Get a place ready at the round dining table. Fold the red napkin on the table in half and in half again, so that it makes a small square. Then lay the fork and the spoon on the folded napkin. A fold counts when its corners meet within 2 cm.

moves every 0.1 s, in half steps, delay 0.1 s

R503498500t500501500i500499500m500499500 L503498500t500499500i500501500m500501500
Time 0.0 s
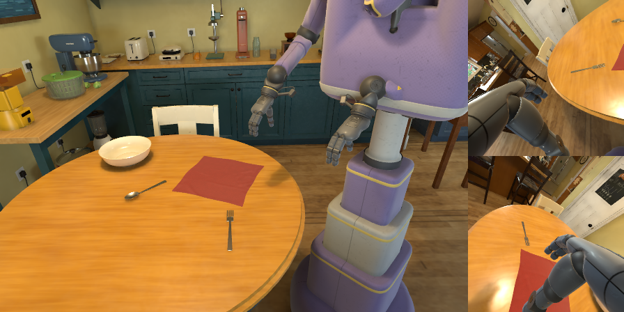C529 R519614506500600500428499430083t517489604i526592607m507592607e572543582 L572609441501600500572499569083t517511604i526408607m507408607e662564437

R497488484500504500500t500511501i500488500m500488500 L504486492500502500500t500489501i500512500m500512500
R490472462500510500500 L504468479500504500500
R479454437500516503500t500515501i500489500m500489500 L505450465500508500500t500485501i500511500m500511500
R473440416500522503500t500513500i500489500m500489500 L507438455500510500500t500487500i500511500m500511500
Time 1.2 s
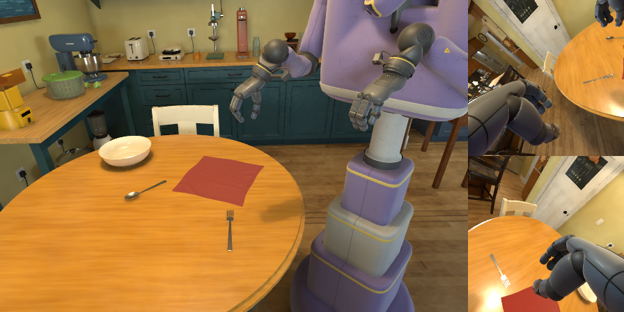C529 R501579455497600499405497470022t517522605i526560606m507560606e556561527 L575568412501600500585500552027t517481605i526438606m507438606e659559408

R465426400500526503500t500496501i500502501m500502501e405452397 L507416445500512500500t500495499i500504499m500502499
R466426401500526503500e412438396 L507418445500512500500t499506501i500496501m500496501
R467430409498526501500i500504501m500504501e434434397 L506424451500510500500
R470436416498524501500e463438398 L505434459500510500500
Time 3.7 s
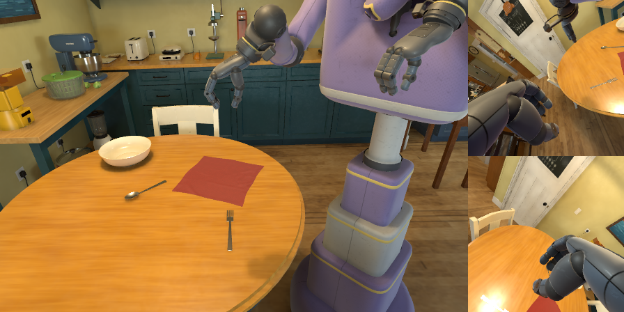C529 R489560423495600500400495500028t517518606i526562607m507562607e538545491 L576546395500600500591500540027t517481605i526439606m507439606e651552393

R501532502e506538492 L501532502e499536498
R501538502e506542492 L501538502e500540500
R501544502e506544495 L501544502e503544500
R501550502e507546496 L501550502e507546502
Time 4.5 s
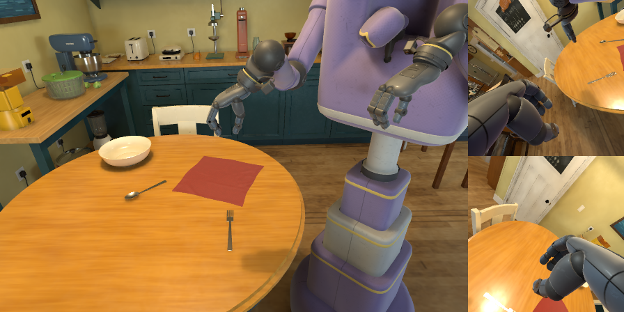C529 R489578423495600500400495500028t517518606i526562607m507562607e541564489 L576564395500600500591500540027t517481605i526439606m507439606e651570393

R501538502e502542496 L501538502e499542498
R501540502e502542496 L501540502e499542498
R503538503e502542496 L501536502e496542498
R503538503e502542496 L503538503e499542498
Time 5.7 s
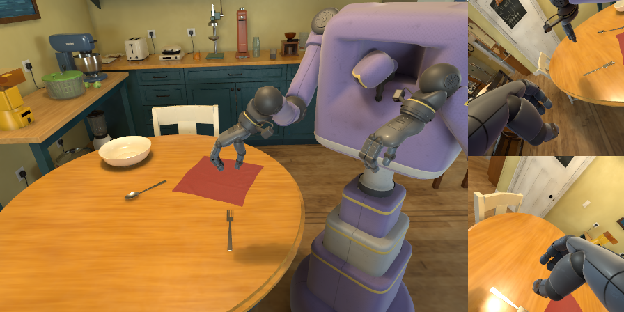C529 R489605423495600500400495500028t517518606i526562607m507562607e543592488 L576591395501600500591499540027t517481605i526439606m507439606e651598392

R501542502e501544494 L501540502e497542497
R501540502e501544494 L503540503e497544497
R501538502e501544494 L503538503e495544497
R501540502e501544494 L500540503e496544498
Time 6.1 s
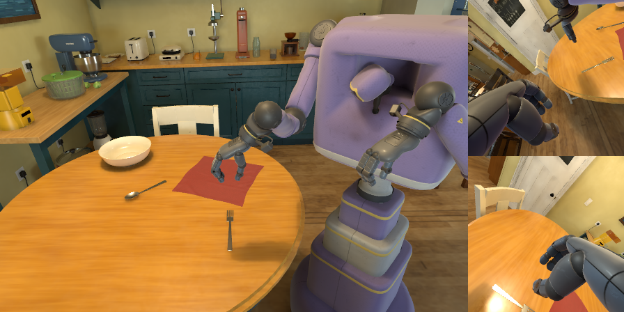C529 R489614423495600500400495500028t517518606i526562607m507562607e543602487 L576600395501600500591499540027t517481605i526439606m507439606e650607392

R501540502e501544494 L500540503e497542497
R501538502e501544494 L501538502e496542495
R503538503e501544494 L503538500e496544495
R503538503e501544494 L501538502e495544497
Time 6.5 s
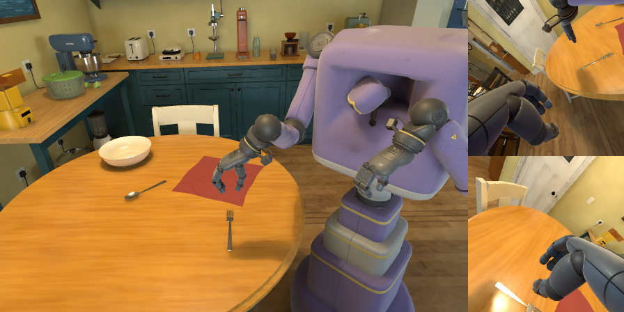C529 R489623423495600500400495500028t517518606i526562607m507562607e543612486 L576609395500600500591500540027t517481605i526439606m507439606e650616391

R501538502e501544494 L501540502e495544497
R501540502e499544493 L501540502e495544497
R501540502e499546493 L501540502e495544497
R501538502500500500500e501546492 L501538502e493544495
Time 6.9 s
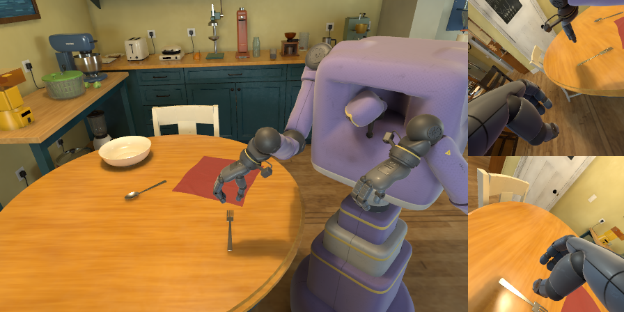C529 R489632423495600500400495500028t517518606i526562607m507562607e544623485 L576618395501600500591499540027t517481605i526439606m507439606e649626390

R501540502e501546492 L501538502e493544495
R501538502e499546493 L501538502e493544495
R501538502e501546492 L501540502e495544497
R501538502e501546492 L501538502e493544495
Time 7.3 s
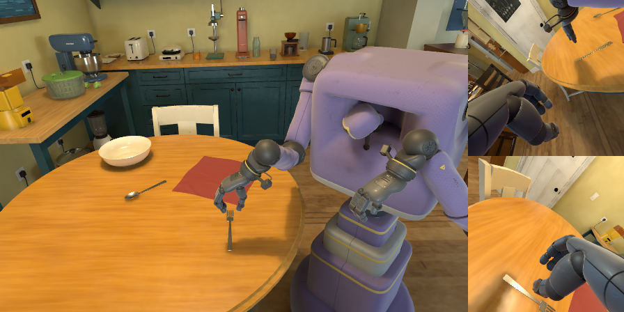C529 R489641422495600500400495500028t517518606i526562607m507562607e544633484 L576627395500600500591500540027t517481605i526439606m507439606e648636389

R501538502e501546492 L501538502e492544496
R501536502e501546492 L501538502e492544496
R501536502e502546490 L503538503e493544495
R501534502e502546490 L503534503e489544493
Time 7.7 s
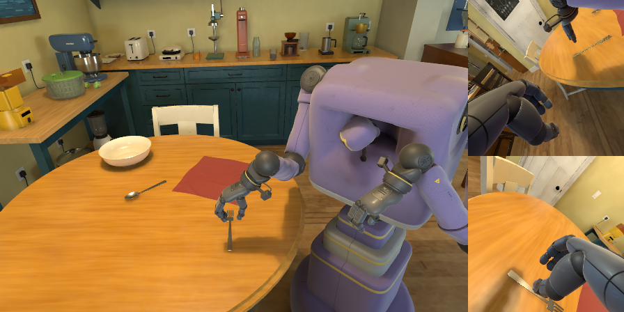C529 R489650422495600500400495500028t517518606i526562607m507562607e545643483 L576636395500600500591500540027t517481605i526439606m507439606e646646389

R503528503e501546489 L501528502e484542493
R501522502e501538489 L501522502e484534493
R501514502e502524490 L501514502e491524495
R501506502e506512492 L503508503e497514500
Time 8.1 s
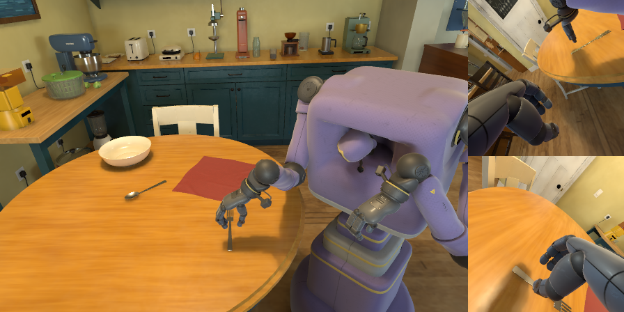C529 R489655422495600500400495500028t517518606i526562607m507562607e545652481 L576642395501600500591499540027t517481605i526439606m507439606e643653387

Re506504495
hold
hold
hold
Re473500514
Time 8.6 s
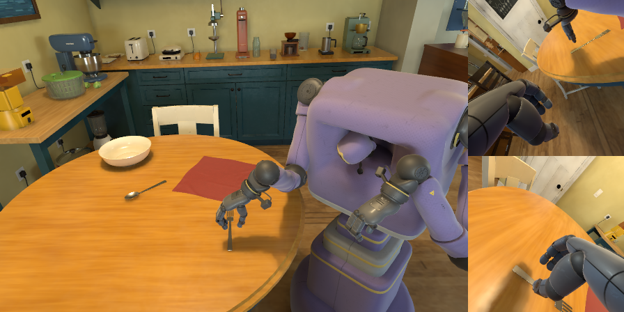C529 R489656423495600500400495500028t517518606i526562607m507562607e546652480 L576642395500600500591500540027t517481605i526439606m507439606e643654387

Re444496530
Re432488537
Re433482534
Re433478532
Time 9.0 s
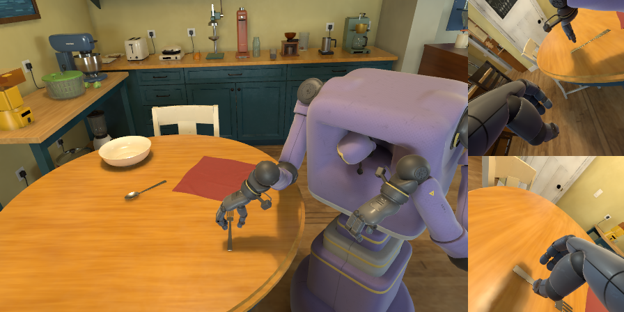C529 R489656422495600500400495500028t517518606i526562607m507562607e533650487 L576642395500600500591500540027t517481605i526439606m507439606e643654387

R500498503e436474529
Re439468527
Re442464524
Re442460521
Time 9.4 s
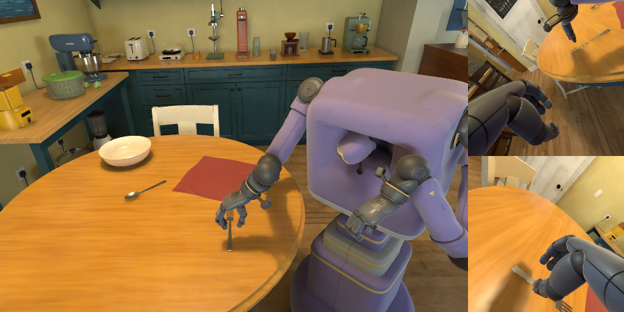C529 R489656423495600500400495500028t517518606i526562607m507562607e520644493 L576642395500600500591500540027t517481605i526439606m507439606e643654387

Re446456519
Re450454515
Re453450512
Re456448510
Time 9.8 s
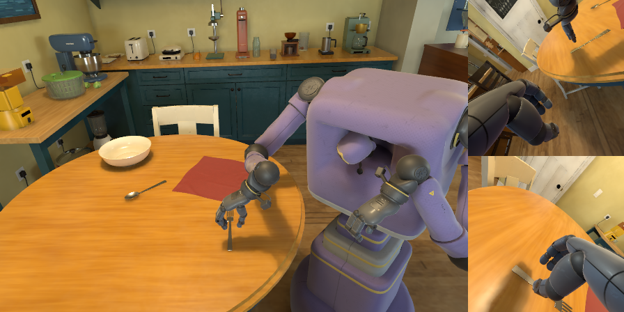C529 R489656423495600500400495500028t517518606i526562607m507562607e509634496 L576642395501600500591499540027t517481605i526439606m507439606e643654387

R501496502e459446507
Re464444504
Re467442501
Re470440498 L501498502
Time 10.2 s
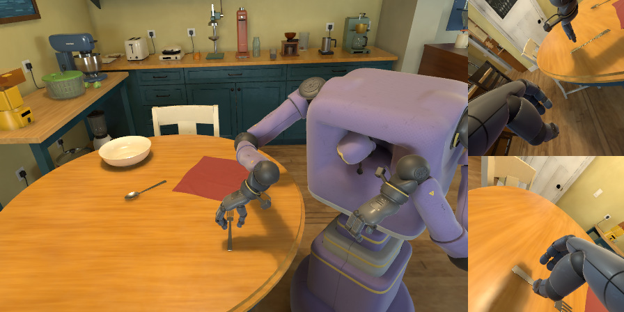C529 R489656423495600500400495500028t517518606i526562607m507562607e501622498 L576642395500600500591500540027t517481605i526439606m507439606e643654387

Re473440496
Re483456495
hold
R501498502500500500500
